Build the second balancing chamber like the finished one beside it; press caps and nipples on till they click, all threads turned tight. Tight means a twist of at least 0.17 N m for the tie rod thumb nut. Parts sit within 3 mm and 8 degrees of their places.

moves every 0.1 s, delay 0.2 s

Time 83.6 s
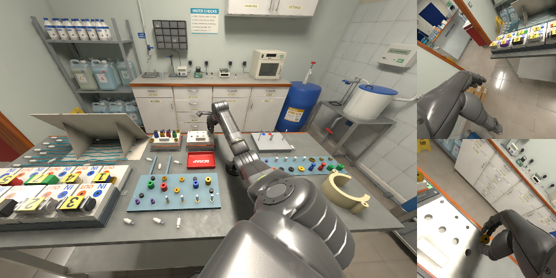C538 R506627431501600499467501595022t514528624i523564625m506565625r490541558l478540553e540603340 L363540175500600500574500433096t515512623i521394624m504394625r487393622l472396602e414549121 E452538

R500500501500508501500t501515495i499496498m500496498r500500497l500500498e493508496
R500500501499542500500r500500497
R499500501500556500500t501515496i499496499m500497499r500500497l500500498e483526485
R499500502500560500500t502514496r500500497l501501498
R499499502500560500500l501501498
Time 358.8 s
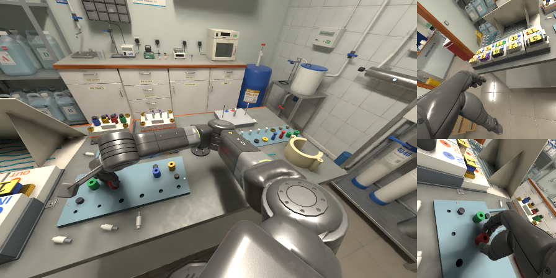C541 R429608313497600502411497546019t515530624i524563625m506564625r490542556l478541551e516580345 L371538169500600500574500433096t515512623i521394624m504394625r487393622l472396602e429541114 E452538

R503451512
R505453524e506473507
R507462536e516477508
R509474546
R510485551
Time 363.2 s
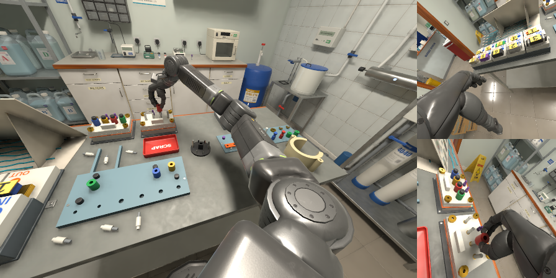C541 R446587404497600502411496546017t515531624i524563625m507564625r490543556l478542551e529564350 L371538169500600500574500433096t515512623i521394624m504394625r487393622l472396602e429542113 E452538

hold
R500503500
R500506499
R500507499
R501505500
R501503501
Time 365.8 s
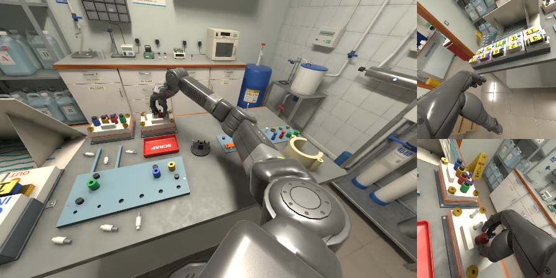C541 R446598403497600502411496546029t515525624i524569625m507569625r490541560l478540555e532570350 L371538169500600500574500433096t515512623i521394624m504394625r487393622l472396602e429542113 E452538

Rr500500502
Rl500500502
R501492500r500500502
R501478498r500499501l501500501e500487502
R505471487500496500500t500496500i500503500m500504500l501499501
R512475470500491500500
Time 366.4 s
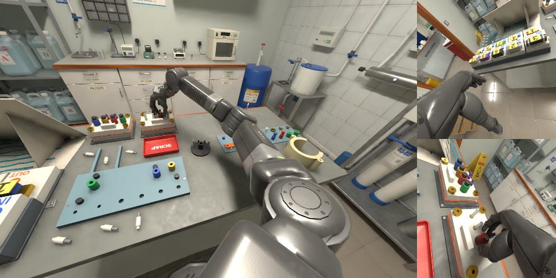C541 R447597403497600502411497546030t515525624i524569625m507569625r490541565l478540559e531569350 L371538169500600500574500433096t515512623i521394624m504394625r487393622l472396602e429541113 E452538

R518485457500488500500
R520494451500487500500
R521499449499486500500
R521500448499486500500
R520500448499486500500
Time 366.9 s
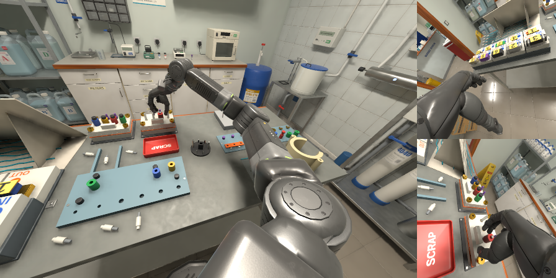C541 R452587387496600502406496533037t515521624i524572625m507573625r490540566l479539560e543567350 L371538169500600500574500433096t515512623i521394624m504394625r487393622l472396602e429542113 E452538

R520500448499485499500
R520500448499485499500e528495494
R520500448499486500500
R519503449499486500500
R519507450499484500500
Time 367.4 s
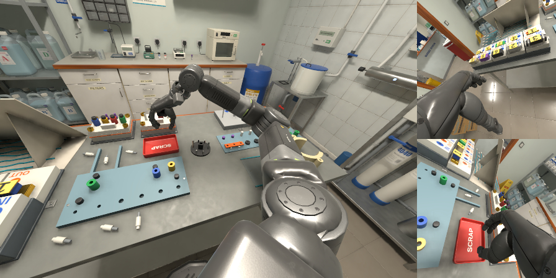C541 R463587360497600501400497507037t515521624i524572625m507573625r490540566l479539560e560567347 L371538169500600500574500433096t515512623i521394624m504394625r487393622l472396602e429541113 E452538

R517517456499486500500
R514531465498490500500
R509536477
R504532489499498500500
R501522497
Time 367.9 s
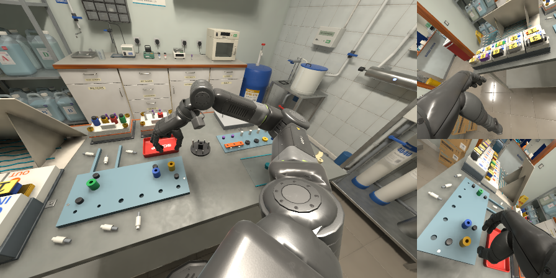C541 R472594336496600500401496484037t515521624i524572625m507573625r490540566l479539560e572566343 L371538169500600500574500433096t515512623i521394624m504394625r487393622l472396602e429541114 E452538

R500510500
hold
R500500501
hold
hold
hold
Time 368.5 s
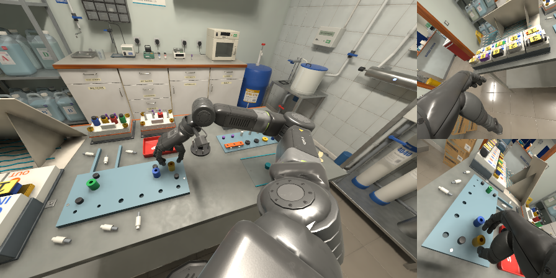C541 R473603333496600499402496482037t515521624i524572625m507573625r490540566l479539560e575567341 L371538169500600500574500433096t515512623i521394624m504394625r487393622l472396602e429541113 E452538

R499500502
hold
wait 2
R499506500
R499511500t500503500i500498500m500498500
R499513500t500508500i500493500m500492500
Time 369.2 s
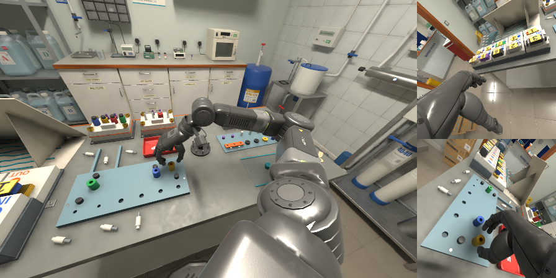C541 R473603333496600499402496482037t515521624i524572625m507573625r490540566l479539560e574567342 L371538169500600500574500433096t515512623i521394624m504394625r487393622l472396602e429541113 E452538

R500510501t500512500i500489500m500488500
R500506501t500508500i500492500m500492500
Rt500503499i499499499m500499499l500500499
Rt501505498i499500499m499499498r500500497l501500497
Rt501506498i499499499
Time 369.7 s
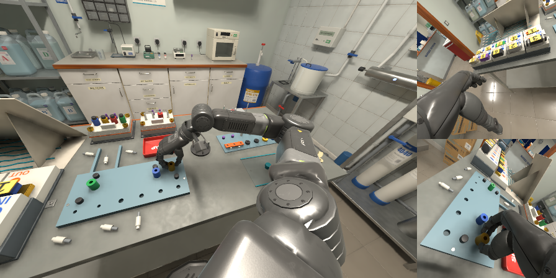C541 R472608333496600499402496482020t515529624i524564625m507564626r490540566l479539559e575568341 L371538169500600500574500433096t515512623i521394624m504394625r487393622l472396602e429541113 E452538

Ri500497500m500497499r500500497
Rt500505499r500500497l501500498
Rl501500498
R500492501i499496499m500497499r500500497l500500498
R500480501t500506499m500496499r500500497l500500498
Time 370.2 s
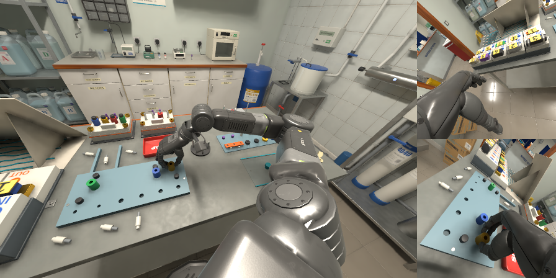C541 R473609333496600499402496482020t515530623i524565625m506565625r490540562l479539556e575568341 L371538169500600500574500433096t515512623i521394624m504394625r487393622l472396602e429541113 E452538

R498466503l500500498
R496456507
R492453515500502500500r500501498l500501498e482494509
R488458524500505500500e477495510
R483468533500509499500e473497511
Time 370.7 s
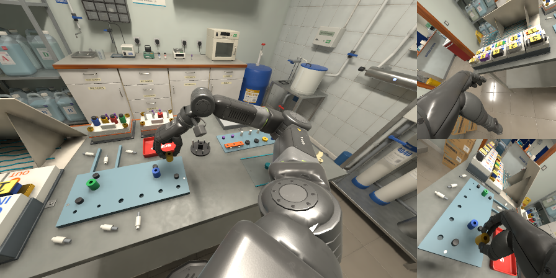C541 R471593335496600499402496483019t515530624i523564625m506564625r490539559l479539553e572567343 L371538169500600500574500433096t515512623i521394624m504394625r487393622l472396602e428541113 E452538

R479479540500513500500r500501499l500501499
R476488545500515500500
R476495546500514500500
R475499547500513500500r499502499l500501500
R476501547501513500500
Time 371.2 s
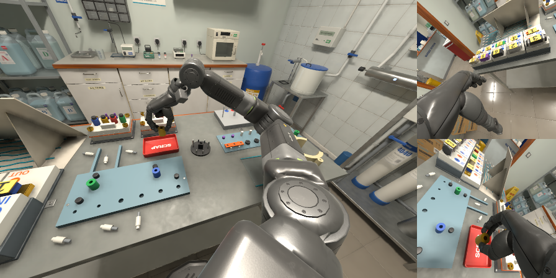C541 R462580354497600500400497503019t515530624i523564625m506564625r490541557l478541551e559566348 L371538169500600500574500433096t515512623i521394624m504394625r487393622l472396602e429541113 E452538

R476500548501513500500
R476500547501513500500
R476500546501513500500
R475501547501513500500
R476502546501513501500e466491499
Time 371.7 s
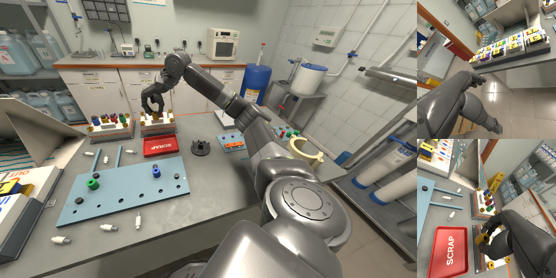C541 R449580378497600500403497526019t515530624i523564625m506564625r490543556l478542551e542566350 L371538169500600500574500433096t515512623i521394624m504394625r487393622l472396602e429541113 E452538

R477503545501514501500e466489497
R483507536502511500500
R490515522
R496515511501502501500
R500509504
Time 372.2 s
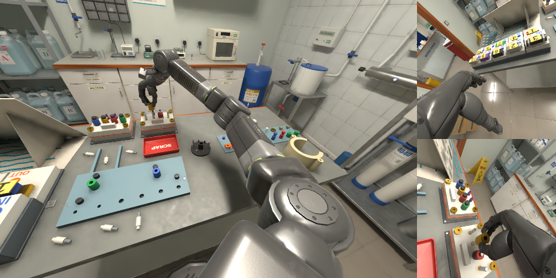C541 R438583399498600501411498545019t515530624i523564625m506564625r490543556l478542551e524561350 L371538169500600500574500433096t515512623i521394624m504394625r487393622l472396602e429541113 E452538

hold
R501499500501500500500
hold
Rt499509498i500496499
R501501500t500514496i500493498m499494498
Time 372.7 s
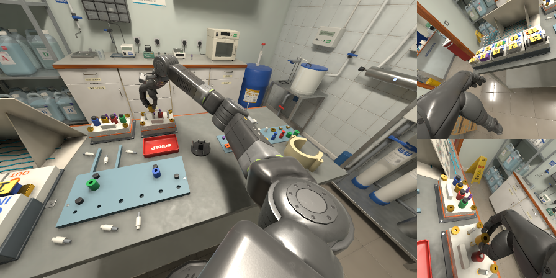C541 R438587401497600502411497546019t515530624i523564625m506564625r490543556l478542551e523563350 L371538169500600500574500433096t515512623i521394624m504394625r487393622l472396602e429541113 E452538

R502503500t500515495i499493498
R502504500t501515495i499492498m500492498
R502502500
R501503500t502514496
R501504500
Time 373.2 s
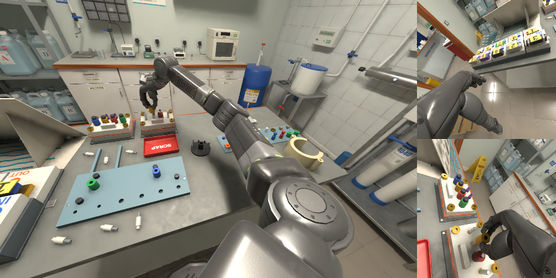C541 R438588401497600502411497546017t514532623i524564625m506564625r490543556l478542551e523564350 L371538169500600500574500433096t515512623i521394624m504394625r487393622l472396602e429541113 E452538

R501504500
hold
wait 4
R501498499
hold
hold
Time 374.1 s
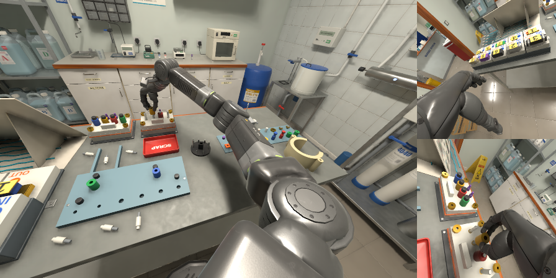C541 R438590401497600502411497546018t514531624i524563625m507564625r490543556l478542551e524565350 L371538169500600500574500433096t515512623i521394624m504394625r487393622l472396602e429541113 E452538

hold
R501508500
R501516500
R501520500
R501517501t502511497i499494498m499494497
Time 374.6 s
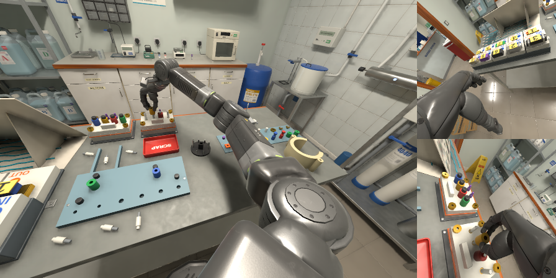C541 R438590400497600502411496546018t514531624i524563625m507564625r490543556l478542551e524565350 L371538169500600500574500433096t515512623i521394624m504394625r487393622l472396602e429541113 E452538

R501510500t501504499i499498499m500498499
R501503500t500499500i500501500m500501500
Rt499499500i500501500m501502500
Rt500498500i500502500m500502500
Rt500498500i500502500m500502500
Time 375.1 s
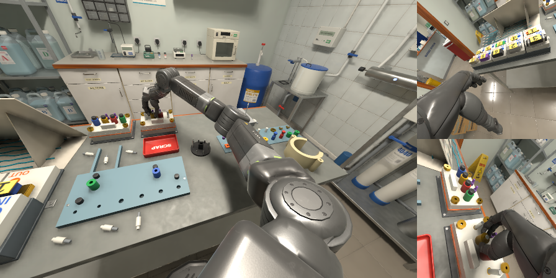C541 R438598400497600502411497546020t515530624i524564625m506565625r490543556l478542551e525569349 L371538169500600500574500433096t515512623i521394624m504394625r487393622l472396602e429541113 E452538

Rt500497500i500504500m500503500
Ri500503500m500503500r500499502l500499501
Rt500498500r500499504l501498503
Rt501498500l501498506
Ri499500500r500499506l500500504
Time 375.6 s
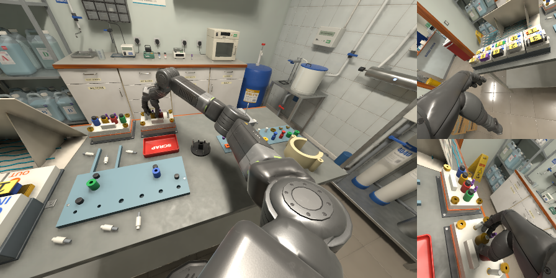C541 R438597400497600502411496546027t514527624i524568625m507569625r490542556l478542551e525569349 L371538169500600500574500433096t515512623i521394624m504394625r487393622l472396602e429541113 E452538

Rl500500503
Rr500499505l500500502
Rr500500502
Rr500500502l500500502
hold
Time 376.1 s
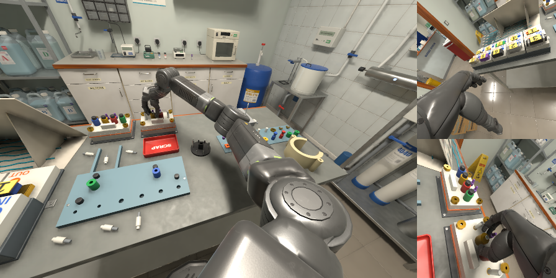C541 R438597400497600502411496546029t515525624i523569625m507570625r490540564l478540557e525569349 L371538169500600500574500433096t515512623i521394624m504394625r487393622l472396602e429541113 E452538

R500492499l501500501
R500479498l501499501
R497472488500501500500t500496500i500504500m500503500
R493475472500502500500
R490484458500504500500e508498501
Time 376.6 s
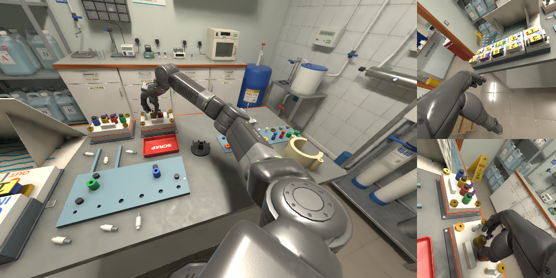C541 R438592399497600502411496546030t515525624i523569625m507570625r490540566l479539559e525567349 L371538169500600500574500433096t515512623i521394624m504394625r487393622l472396602e429541113 E452538

R488493451500504500500e506500501
R488498450500504500500
R487500449499504500500
R487500449499504500500
R486500449499504500500
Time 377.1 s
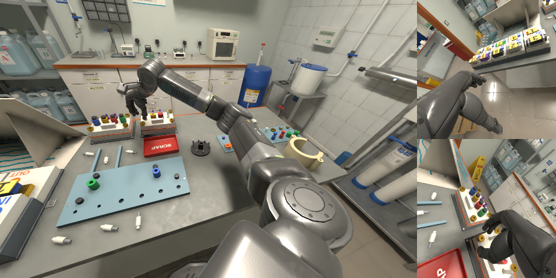C541 R432587377497600503415496552037t515521624i523573625m507572625r490540566l479539560e527566350 L371538169500600500574500433096t515512623i521394624m504394625r487393622l472396602e429541113 E452538

R486499450500504500500
R487499450500504500500e480498496
R487499449499505500500
R487499450499505500500
R487500449500504499500
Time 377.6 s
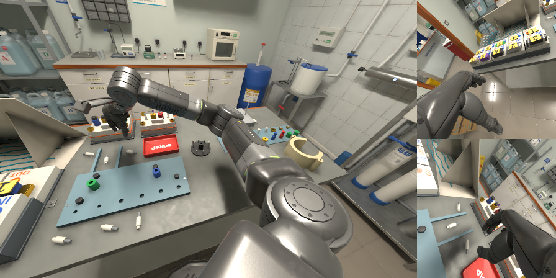C541 R424587350497600503419496558037t515521624i523573625m507572625r490540566l479539560e520568349 L371538169500600500574500433096t515512623i521394624m504394625r487393622l472396602e429542113 E452538

R487500451500504499500
R487503451500504500500
R488508452500505500500e468501485
R490518458499504500500e473506485
R492530468e481514487
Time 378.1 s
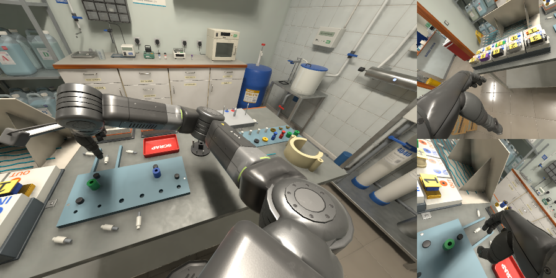C541 R417588323497600503424496565037t515521624i523573625m507572625r490540566l479539560e504568343 L371538169500600500574500433096t515512623i521394624m504394625r487393622l472396602e429541114 E452538

R495535480500501500500
R498530491
R500520497
R501509500
hold
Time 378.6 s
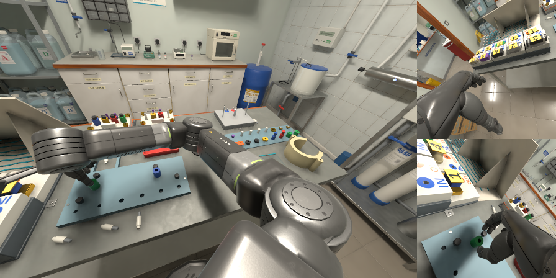C541 R413602311498600503426496568037t515521624i523573625m507572625r490540566l479539560e496574338 L371538169500600500574500433096t515512623i521394624m504394625r487393622l472396602e429541114 E452538

hold
R501505501
R501510502t500503500i500498500m500497500
R501512502t500508500i500493500m500491500
R501509501t500512500i500489500m500488500
R501506500i500489500m500494499
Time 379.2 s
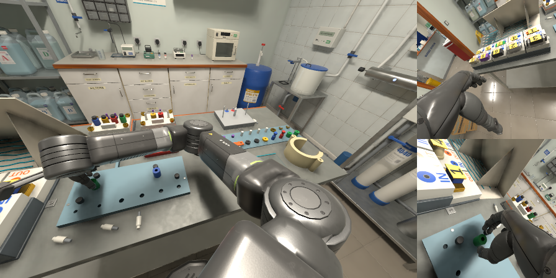C541 R413606311498600503426496567036t515521624i523573625m507572625r490540566l479539560e497577338 L371538169500600500574500433096t515512623i521394624m504394625r487393622l472396602e429541114 E452538

Rt500499500i500496500m500498499
Rt500500499i500501500m500498499
Rt501505498i500499499m500495499r500500499l500500499
Rt501510498i499498499r500500497l501500497
Ri499497499
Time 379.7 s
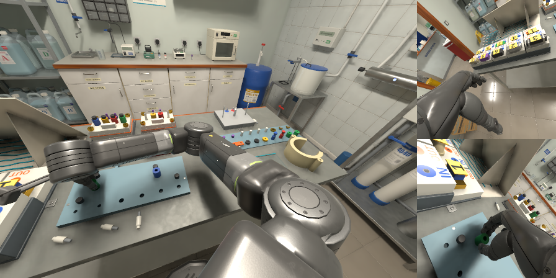C541 R413608311498600503426496568021t515527624i524563625m507564625r490540566l479539560e497578338 L371538169500600500574500433096t515512623i521394624m504394625r487393622l472396602e429541114 E452538

Rt500508498r500500497l501501497
R501492501i500497499m499495498r500500497l501500497
R501478502
R502464506r500500497l500500498e497479504
R505454511e500474506
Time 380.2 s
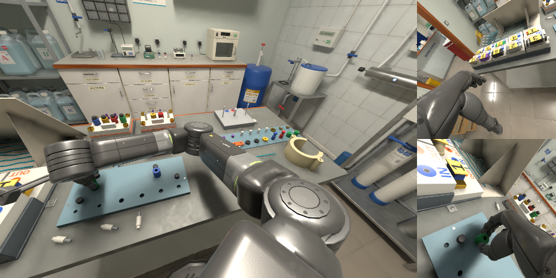C541 R414608311498600503426497568019t515529624i523563625m507563626r490540562l479540556e497578338 L371538169500600500574500433096t515512623i521394624m504394625r487393622l472396602e429541114 E452538

R509452520m500496499r500501497l500500498e507474509
R514458529
R518469539r500501498l500501498
R520478546
R521488548
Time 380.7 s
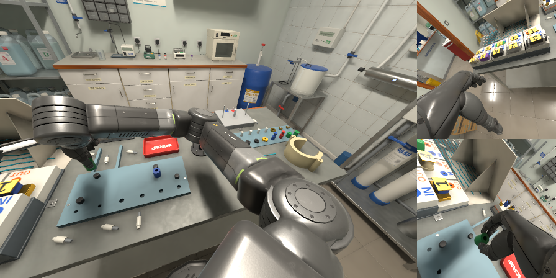C541 R417587319497600503426496567019t515529624i524563625m506563626r490541558l479539553e499567342 L371538169500600500574500433096t515512623i521394624m504394625r487393622l472396602e429541114 E452538

R521495549m500495498r500501499l500501499
R522498550
R522499550e533499509
R522499549r499501499l500501500e533497508
R523500550
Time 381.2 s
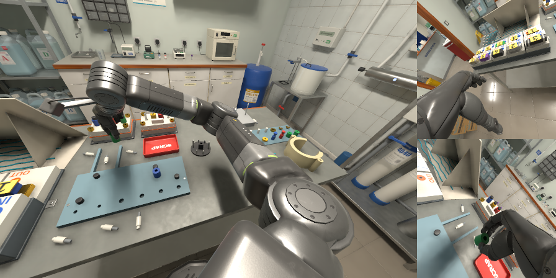C541 R427581343498600503426496567019t515529624i524563625m506563625r490542557l478541551e516565348 L371538169500600500574500433096t515512623i521394624m504394625r487393622l472396602e429542113 E452538

R523500550
R522500550
R522499550
R522499550
R522499550
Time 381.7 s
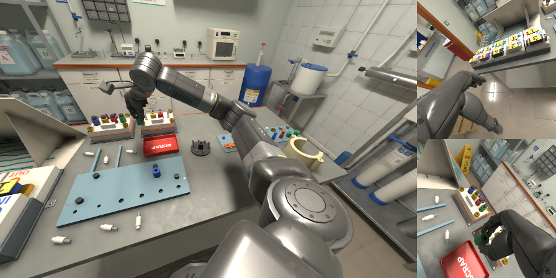C541 R439581369498600503426497567019t515529624i524563625m506563625r490542556l478542551e531565351 L371538169500600500574500433096t515512623i521394624m504394625r487393622l472396602e429541113 E452538

R522499550
R521500549
R521502547t499507498r500501500e505495500
R517507538
R510514523
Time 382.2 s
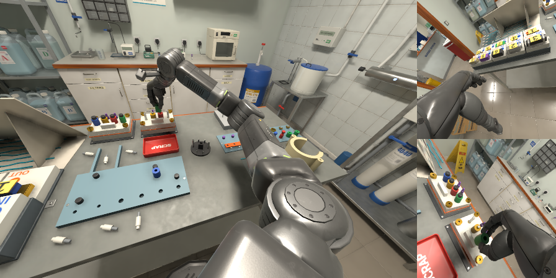C541 R450581395498600502426497567019t515529624i524563625m506563625r490542556l478542551e536564351 L371538169500600500574500433096t515512623i521394624m504394625r487393622l472396602e429541113 E452538

R505515510
R502508503
hold
hold
hold
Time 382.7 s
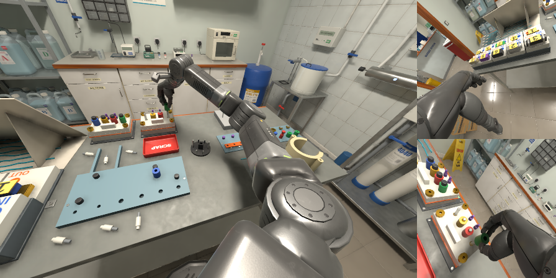C541 R455586406498600503426496567019t514529624i524563625m506563625r490543556l478542551e538565351 L371538169500600500574500433096t515512623i521394624m504394625r487393622l472396602e429541113 E452538

hold
R500500500
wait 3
R500502501t501512498i499495499m500493498
R501504502t501515496i499493498m500492497
R501504502
R501502501t501516495i499492498m500490496
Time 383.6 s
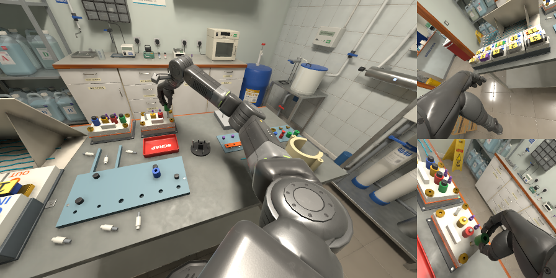C541 R455587406498600503426496567018t515530624i524562625m506563626r490543556l478542551e537565351 L371538169500600500574500433096t515512623i521394624m504394625r487393622l472396602e429541113 E452538

R500503500
R500504500
R501503500
R501501500
hold
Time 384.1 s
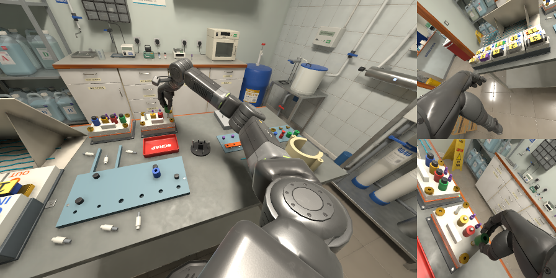C541 R455589407498600503426496567017t515530624i524562625m507563626r490543556l478542551e538566351 L371538169500600500574500433096t515512623i521394624m504394625r487393622l472396602e429541113 E452538

hold
R500508500
R500517500
R501520500
R501517501t501512496i499495498m499492497
R501510501t500504499i500498499m500497499
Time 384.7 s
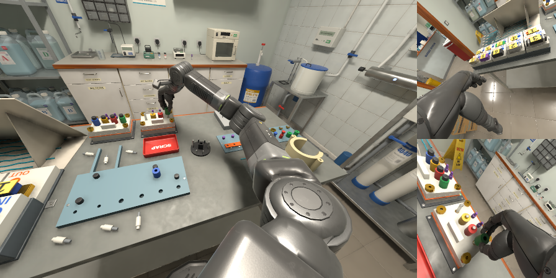C541 R455593406498600503426496567017t514530624i524562625m507563626r490543556l478542551e538568350 L371538169500600500574500433096t515512623i521394624m504394625r487393622l472396602e429542113 E452538

Rt500499500i500501500m500501500
Rt500499500i500502500m500502500
Rt500499500i500502500m500502500
Rt500498500i500503500m500502500
Rt500496500i500505500m500505500r500499501l500499501
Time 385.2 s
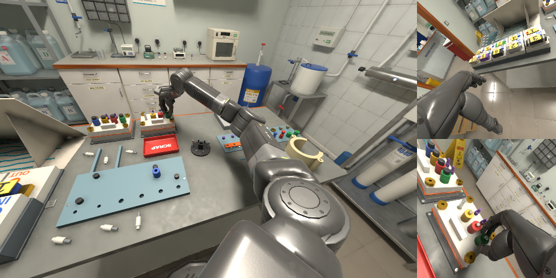C541 R455598407497600503426496567021t514528624i524563625m507564626r490543556l478542551e539570350 L371538169500600500574500433096t515512623i521394624m504394625r487393622l472396602e429541113 E452538

Rr500500503l500500503
Rt501498500r500498506l500499504
Rr500499503l501498506
Ri499501500r500497504l501498503
Rr500499505l500500502
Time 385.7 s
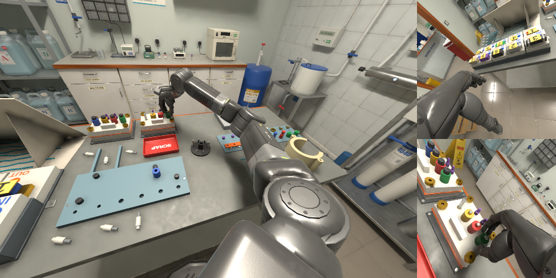C541 R455598407498600503426496567030t514524624i524568625m507570626r490542559l478542554e539570350 L371538169500600500574500433096t515512623i521394624m504394625r487393622l472396602e429542113 E452538

Rl500500502
Rr500500502
Rr500500501
hold
R500492499
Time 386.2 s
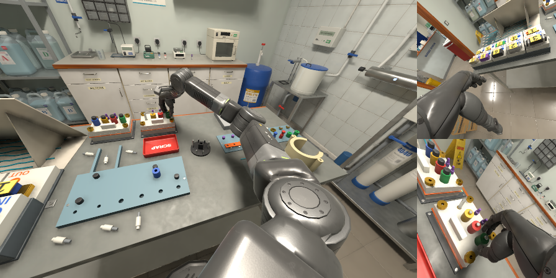C541 R455598407498600503426496568031t515524624i523569625m507570626r490540566l478540559e539570350 L371538169500600500574500433096t515512623i521394624m504394625r487393622l472396602e429542113 E452538

R500479497
R501471487500496500500t500497500i500503500m499503499l501499501
R503474472500491500500
R505484459500486500500e520496500
R505493450499483500500m500501500e525499498
